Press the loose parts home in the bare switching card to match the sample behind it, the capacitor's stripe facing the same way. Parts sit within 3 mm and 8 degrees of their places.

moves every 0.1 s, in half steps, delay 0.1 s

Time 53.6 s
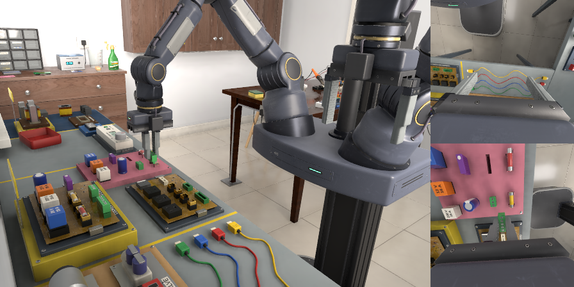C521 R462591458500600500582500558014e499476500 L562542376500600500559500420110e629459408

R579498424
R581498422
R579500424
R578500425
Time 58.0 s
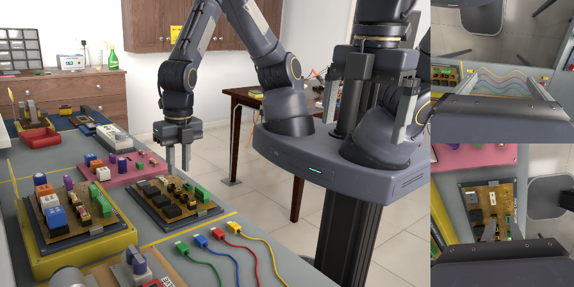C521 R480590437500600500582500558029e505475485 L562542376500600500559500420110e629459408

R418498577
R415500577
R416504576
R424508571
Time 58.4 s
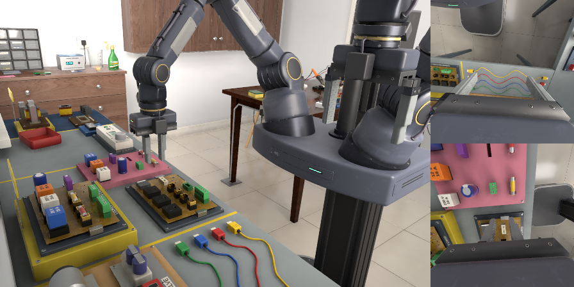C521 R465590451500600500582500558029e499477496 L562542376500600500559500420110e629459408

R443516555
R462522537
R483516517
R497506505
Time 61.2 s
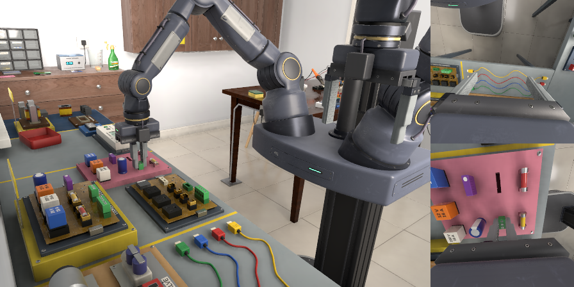C521 R452600464500600500582500558014e491484500 L562542376500600500559500420110e629459408

R534456475
R561462454
R579476442e538472466
R584488439
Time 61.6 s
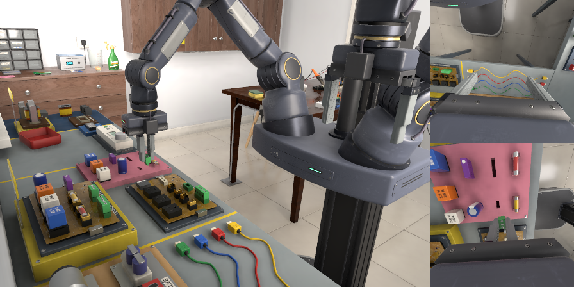C521 R460592457500600500582500558014e496479500 L562542376500600500559500420110e629459408

R589496435
R586498435
R586500435
R578504440
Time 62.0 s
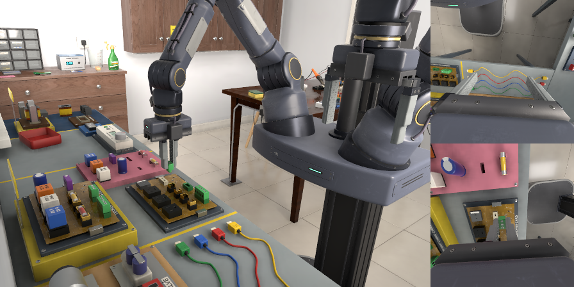C521 R475591445500600500582500558014e503475491 L562542376500600500559500420110e629459408

R562510453
R539514471
R520510489
hold
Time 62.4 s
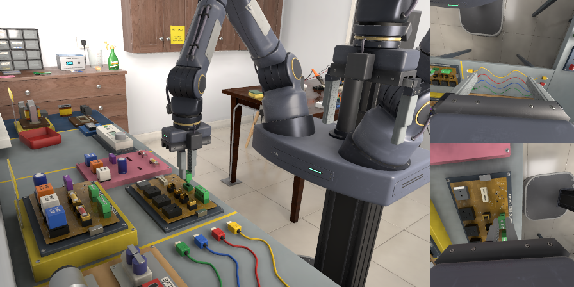C521 R487593435500600500582500558014e507476483 L562542376500600500559500420110e629459408

R502498501
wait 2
R499500502
R497504501
R500506500
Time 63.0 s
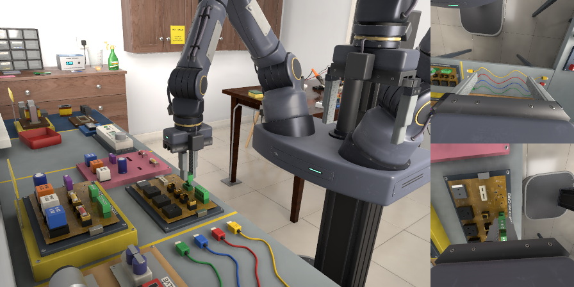C521 R488594434500600500582500558014e507476482 L562542376500600500559500420110e630459408

R500508500
R502512501
R501520503
R499534502499500502500
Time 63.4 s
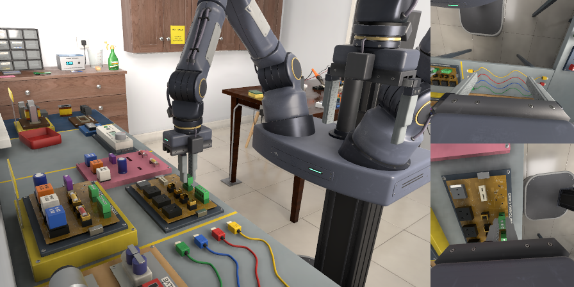C521 R488596434500600501582499558014e506477481 L562542376500600500559500420110e630459408

R499548502
R500542500
R500534500
R500516500
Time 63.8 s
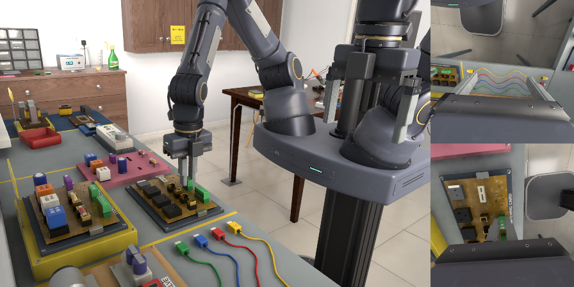C521 R488597434499600500582500558014e506478480 L563542376500600500559500420110e629458408

R500498500
R500494500
hold
R500494500
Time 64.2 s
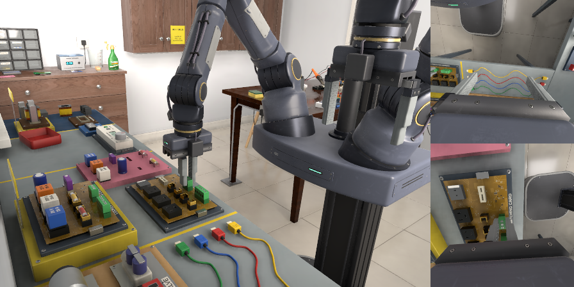C521 R488597434500600501582500558014e506478480 L562542376500600500559500420110e629459408

hold
R500494500497500501510
hold
hold
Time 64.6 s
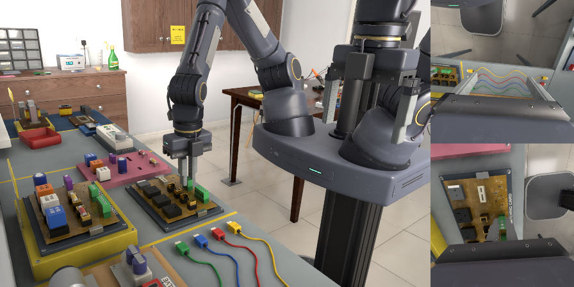C521 R488597434500600501582500558014e506478480 L562542376500600500559500420110e630459408

R500494500500500500500
hold
hold
R502498504
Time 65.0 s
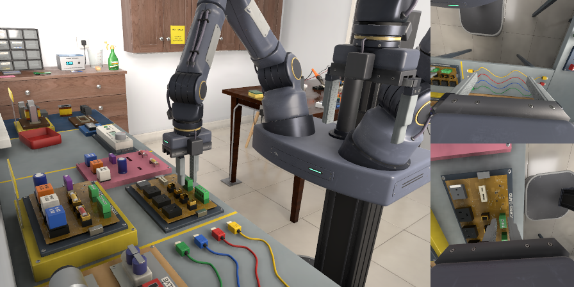C521 R488597434500600500582500558024e506477481 L562542376500600500559500420110e630459408

R502480504
R496462509502500501500
R473464540508500506500
R444478573515500510500
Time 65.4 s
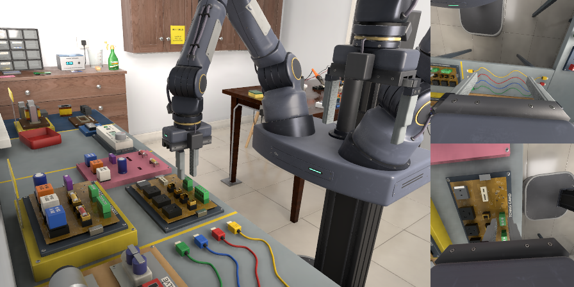C521 R487592435499600501582500558024e507475483 L562542376500600500559500420110e630459408

R430490595518500512500
R427496598517500514500
R427498598517500514500
R426498600519500515500
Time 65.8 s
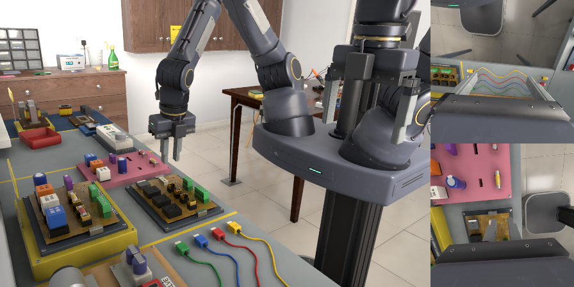C521 R475590452492599511582500558024e507473489 L562542376500600500559500420110e629459408

R429498597520500514500
R427498598520500514500e495504504
R430502595518500512500
R433506590517500514500
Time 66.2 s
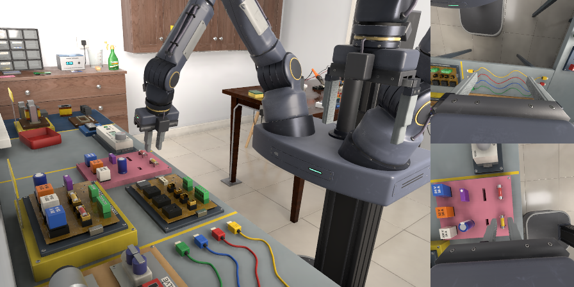C521 R458590474482595526582500558024e506473492 L562542376500600500559500420110e629459408

R450516570514500512500
R468520546509500508500
R486514520505500503500
hold
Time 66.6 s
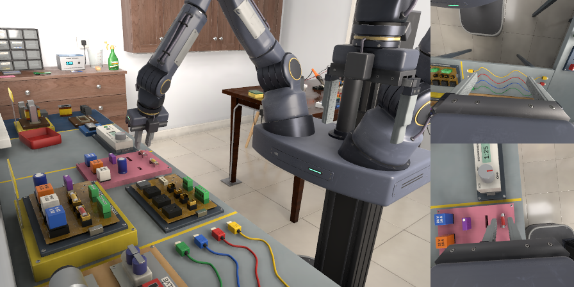C521 R449593487476591534582500558024e503476491 L562542376500600500559500420110e630459408

hold
R503500499
R502502501
R502512501
R501522503
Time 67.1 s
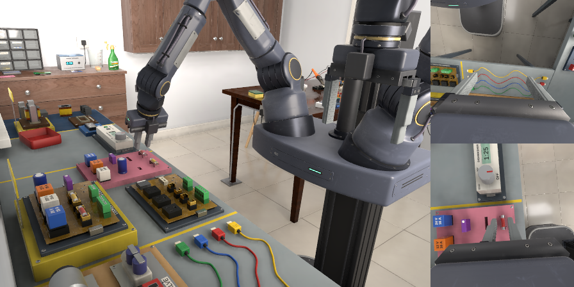C521 R449594487476591534581500558024e502476490 L562542376500600500559500420110e630459408

R502524501
R502516501
R502508501
hold
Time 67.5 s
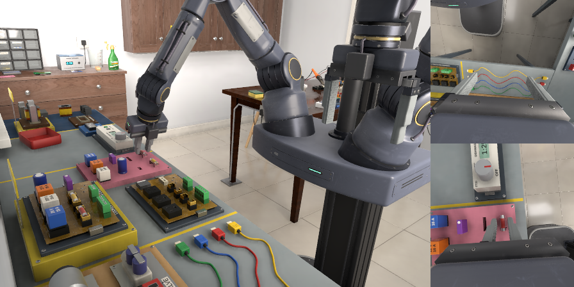C521 R449598487476591534582500558024e500479488 L562542376500600500559500420110e630459408

hold
R502498501500500500476
hold
hold
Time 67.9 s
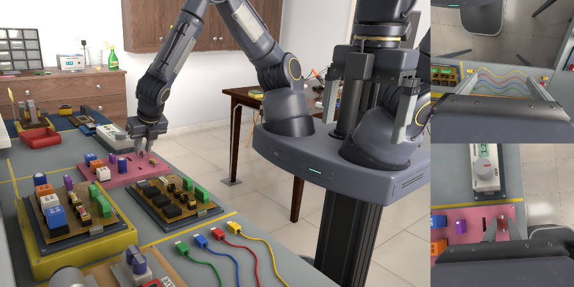C521 R449599487476591534582500558021e500479488 L562542376500600500559500420110e630459408

hold
hold
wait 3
R504480498
R507462490
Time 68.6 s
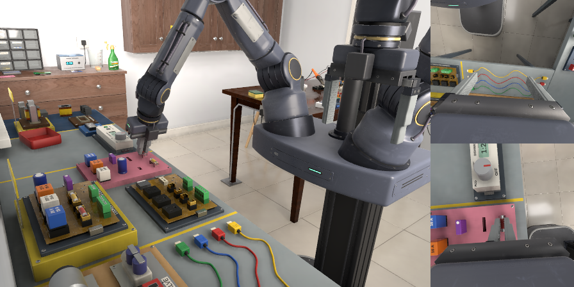C521 R449599487476591534582500558009e500479488 L562542376500600500559500420110e630459408

R524460461
R542470432
R554484411
R556492408
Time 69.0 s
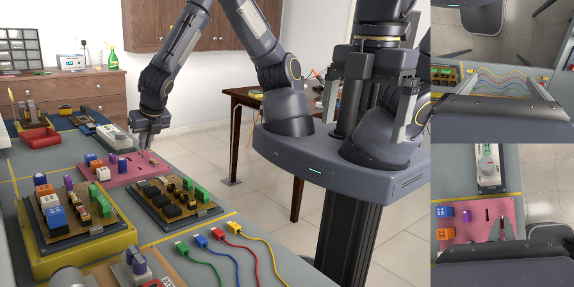C521 R453592480476591534581500558009e505475487 L562542376500600500559500420110e630459408

R556498408
R557498406
R557498406
R556498408
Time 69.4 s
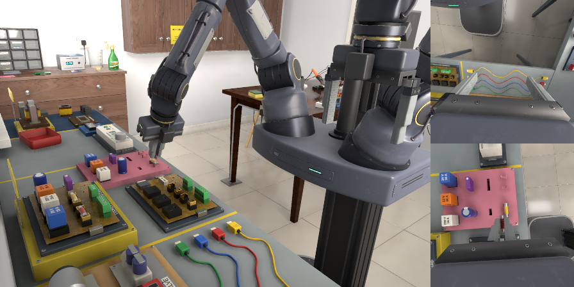C521 R464591460476591535582500558009e510476477 L562542376500600500559500420110e630459408

R556500408
R556500405
R555500407
R556500405
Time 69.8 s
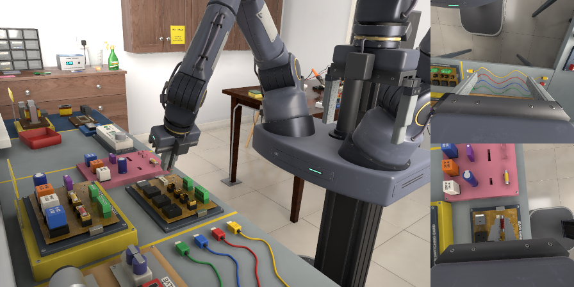C521 R475591441476591535582500558009e515480467 L562542376500600500559500420110e630459408

R554502411
R551504416
R540508435
R526514459
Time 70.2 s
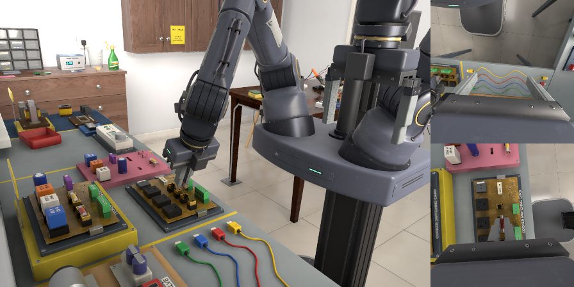C521 R485591424476591535582500558009e520486456 L562542376500600500559500420110e630459408

R512510482
hold
hold
hold
